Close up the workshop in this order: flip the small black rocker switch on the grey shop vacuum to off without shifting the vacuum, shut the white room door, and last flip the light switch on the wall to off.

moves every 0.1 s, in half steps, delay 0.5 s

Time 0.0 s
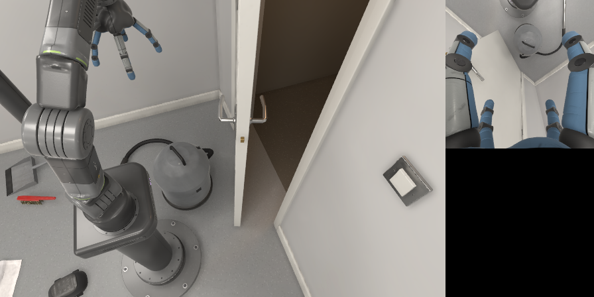C557 R432614403500600500470500595150t500414647i586500647m500586647r414500647e421598325

hold
Rt500508503i496500502m500496502r504500502
Rt500537510i481501507m500481507r519501507
Rt500569507i458503510m499458510r542502510
Rt500592489i446504508m499446508r554503508
Rt500579476i450503502m499450502r550502502
Rt500547478i468502499m500468499r532501499
Ri489501499m500489499r511500499
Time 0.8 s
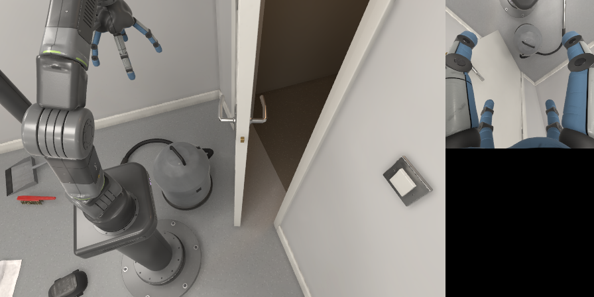C557 R432614403500600500470500595150t500418648i584500648m500584648r416500648e421598325

Ri499500499m500501500r502500499
Rt500501499i491499491m500491491r505499492
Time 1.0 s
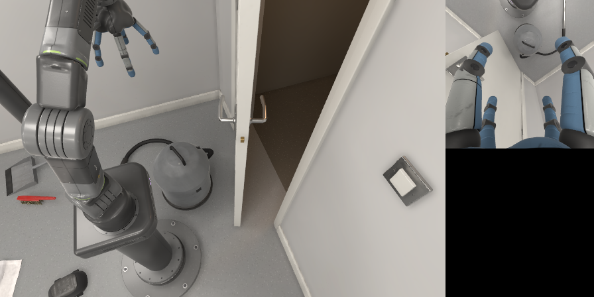C557 R432614403500600500470500595083t500463657i562502655m500562655r438501655e421598325

Rt500491505i494497474m501485473r510498474
Rt500480511i500496458m501492457r502498459
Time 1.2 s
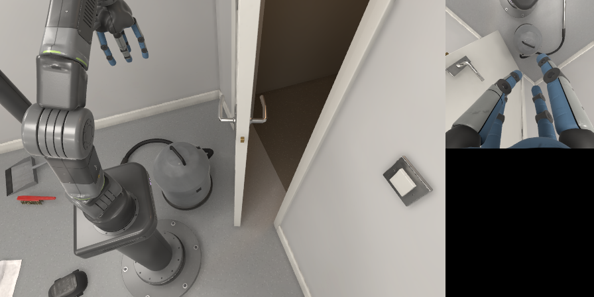C557 R432614403500600500470500595000t500516641i531504657m499531657r469503657e421598325

Rt500480510i505497464m501497460r494498463
Rt500483508i508498477m501495470r489499477
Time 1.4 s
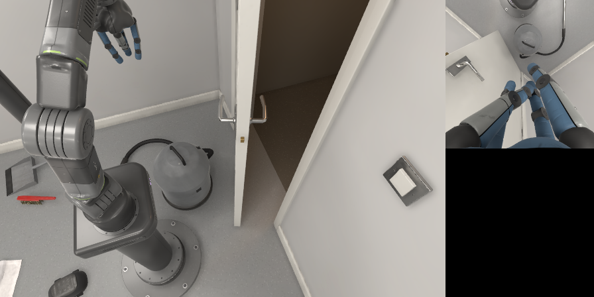C557 R432614403500600500470500595000t500521637i524504656m499528657r476503656e421598325

Rt500495501i504500490m500502486
Rt500496501i504500496m500503494r496500496
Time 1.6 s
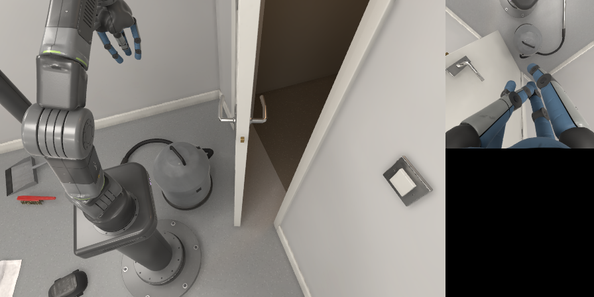C557 R432614403500600500470500595000t500521637i518504652m499525654r481502652e421598325

hold
R498514504502502496500m500500498
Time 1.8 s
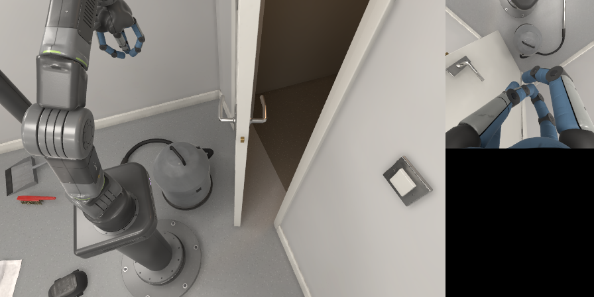C557 R432614403500600500470500595000t500515640i515501624m499527635r486501626e421598325

R496534511504506489500
R496564520507512478500i501500500
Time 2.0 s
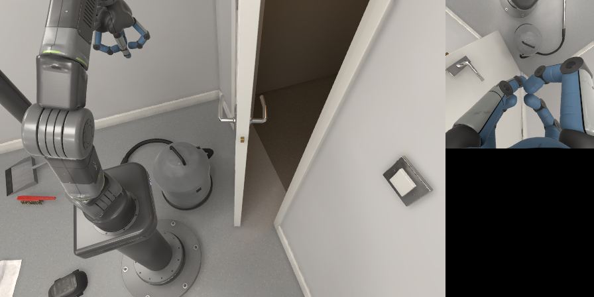C557 R432614403500600500470500595001t500504645i519500612m500521614r481500612e421598325

R496592530511516470500e513508463
R495606534512518465500e511506467
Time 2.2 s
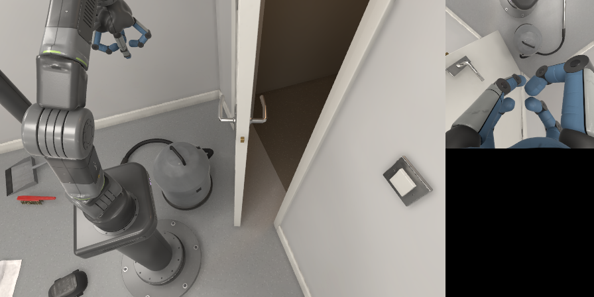C557 R432614403500600500470500595004t500503645i521500609m500523610r478500610e421598325

R496606535511514467500e497502476
R495600534509512468500e466494482
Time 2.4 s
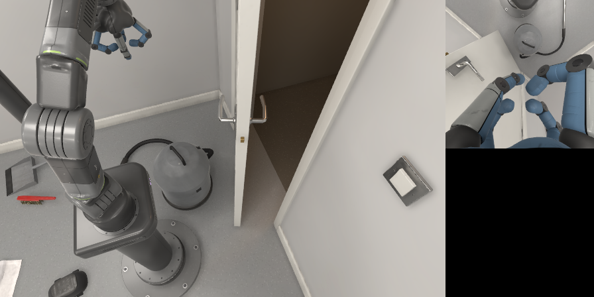C557 R431615403501600500471500596007t500500646i522500608m500523608r477500608e421598324

R499598533508508472500e440488491
R499596533505506475500e423484500
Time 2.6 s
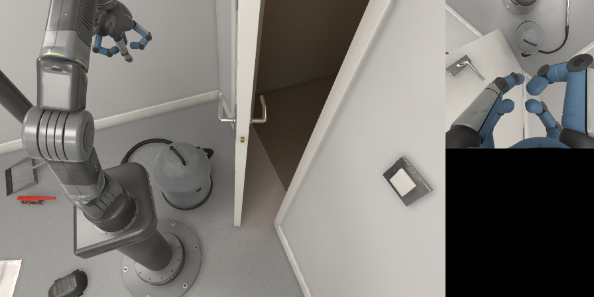C557 R431620405507600502474500596007t500500646i523500608m500523608r477500608e422598321

R503602534502502477500e423486511
R506616540500496479500e433488526
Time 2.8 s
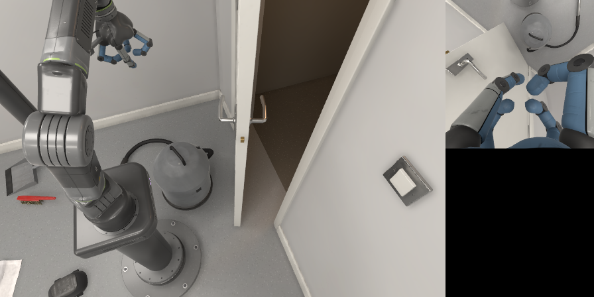C557 R431628407516599504478499598007t500500646i523500608m500523608r477500608e422598319

R511630546499488480500e445490540
R515638551496480483500
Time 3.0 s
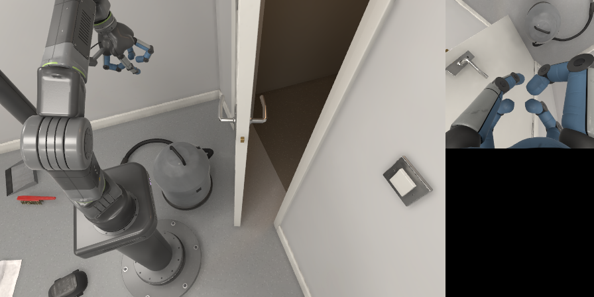C557 R431636410525597506481499598007t500500646i523500608m500523608r477500608e419598318

R518640551491472487500
R522638553487464491500
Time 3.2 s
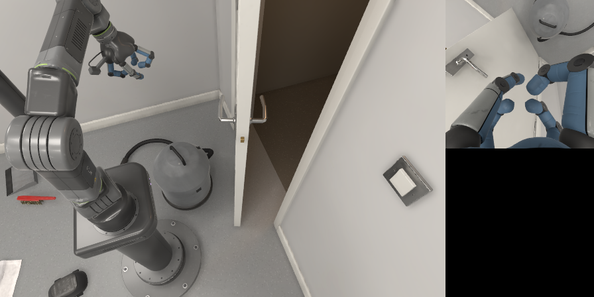C557 R431641412530595507483498598007t500500646i523500608m500523608r477500608e415597318

R525638553485460495500
R529638552483456496500
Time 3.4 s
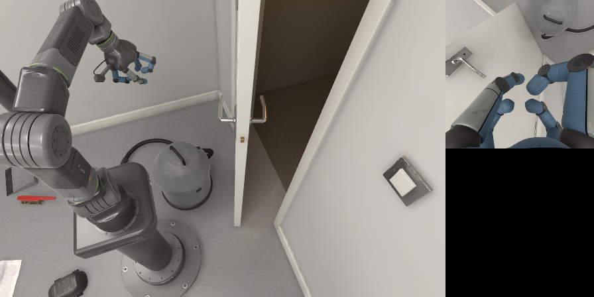C557 R432649415536593507483499598007t500500646i523500608m500523608r477500608e410596319

R530638550485456497500
R529638549485458497500
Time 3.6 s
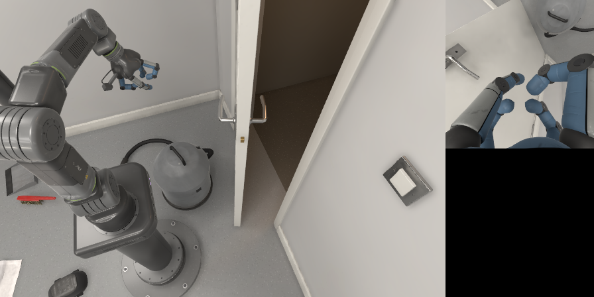C557 R433660419540591508478501598007t500500646i523500608m500523608r477500608e406595323

R529640546485460495500
R528642545486466493500
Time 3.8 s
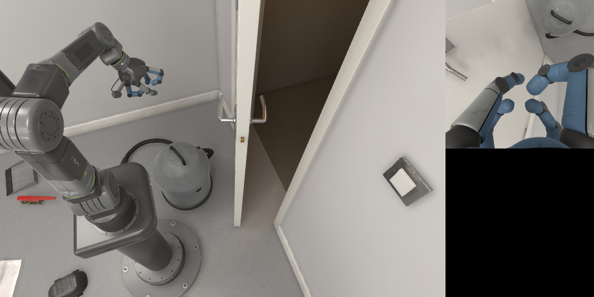C557 R435673424542590508468506594007t500500646i523500608m500523608r477500608e403595332

R525642544488470492500e477542620
R524642543489476494500e477552623
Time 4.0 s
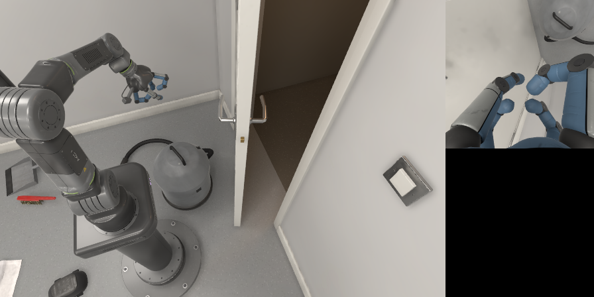C557 R437684428542590509457511590007t500500646i523500608m500523608r477500608e401595340

R521642543490480495500
R520642541492482497500
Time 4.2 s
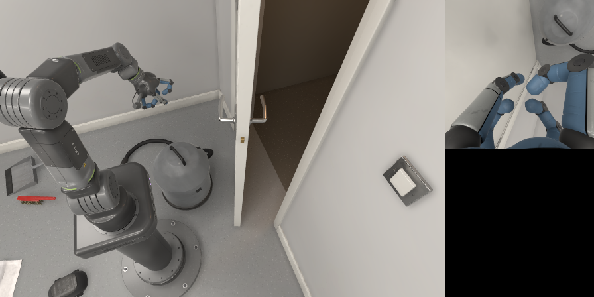C557 R439692431542590510450514585007t500500646i523500608m500523608r477500608e400596344

R518644542493484498500
R518644542493484501500
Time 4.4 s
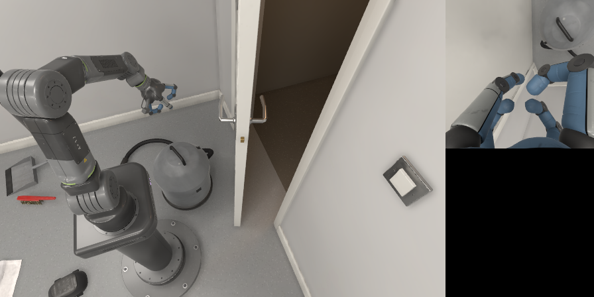C557 R441706436543590510441520578007t500500646i523500608m500523608r477500608e398600357

R518644542491482505500
R517642544491480511500e553590592
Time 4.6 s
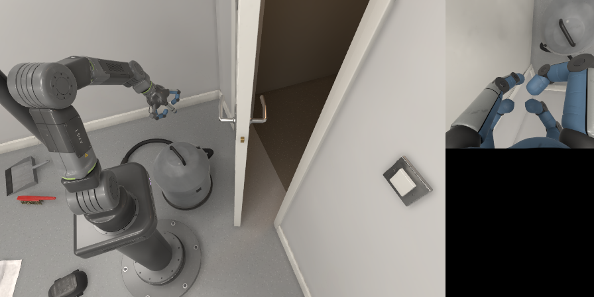C557 R443714438544589510437522574007t500500646i523500608m500523608r477500608e397602362

R518642542489476515500e582592580
R520642544490474519500e610596566
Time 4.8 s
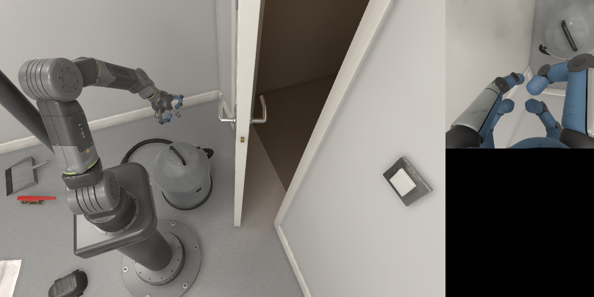C557 R444725442544589510434525571007t500500646i523500608m500523608r477500608e395607372

R521642545488470523500e631604553
R522642547488470526500e643614540
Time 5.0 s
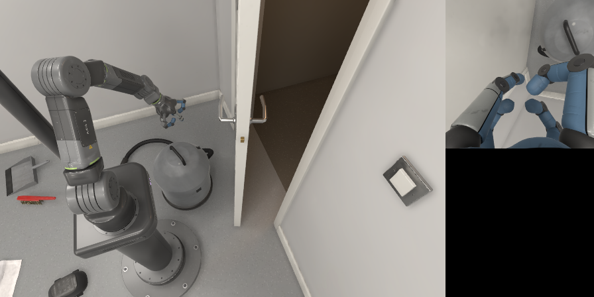C557 R446739446544589510430527566007t500500646i523500608m500523608r477500608e396617385

R524640546488468529500e651628525
R524640546491468532500
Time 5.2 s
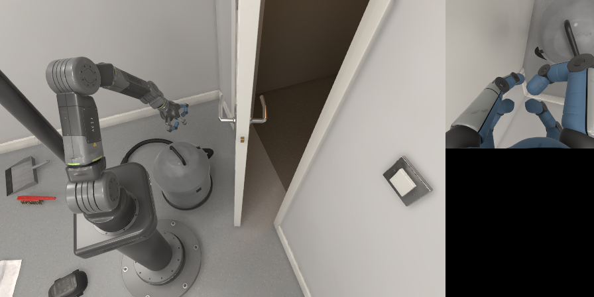C557 R447747448542590509427528563007t500500646i523500608m500523608r477500608e398621388

R525638544492468533500
R527634543492468533500
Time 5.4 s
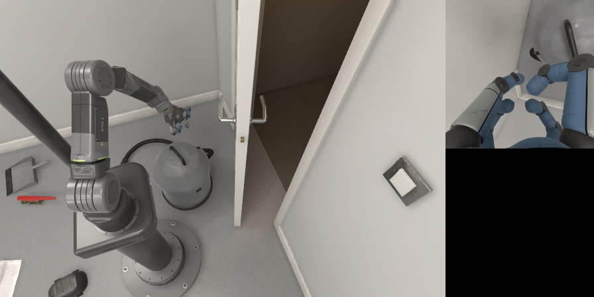C557 R448758452538592509422527557007t500500646i523500608m500523608r477500608e405628394

R524624540492470531500
R522606531495476525500e564658479
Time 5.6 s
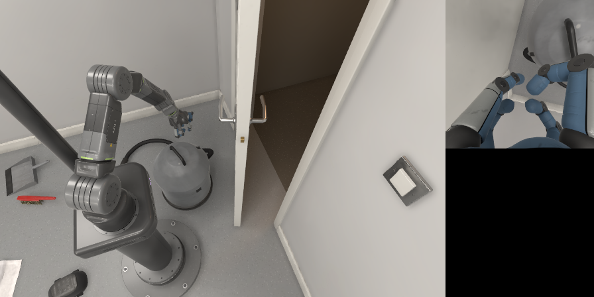C557 R450769455531595508416523549007t500500646i523500608m500523608r477500608e416636398

R517580522497484518500
R512548511499492511500
